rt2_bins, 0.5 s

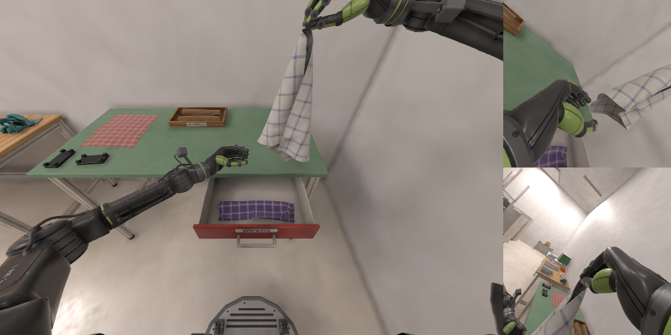R 555 -121 1386, 8 82 -56, 4 56 83, 0, tips 13 44 124, 20 50 125, 3 49 126, -12 47 122, -28 49 110. L 547 24 1029, -4 -100 0, -100 4 0, 38, tips 15 -20 124, 21 -73 125, 4 -73 125, -13 -74 122, -28 -76 109. Base. Head 0 45. Camera 105 0 1419, 70 0 -71, 0 -100 0

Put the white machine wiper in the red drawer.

0 128 128 128 128 128 128 255 128 128 128 128 128 128 128 128 128 128 128 128 128 128 128 129 104 141 128 128 116 154 128 128 128 128 128 128 128 128 128 128 128 128 128 128 128 128 128 128 128 128
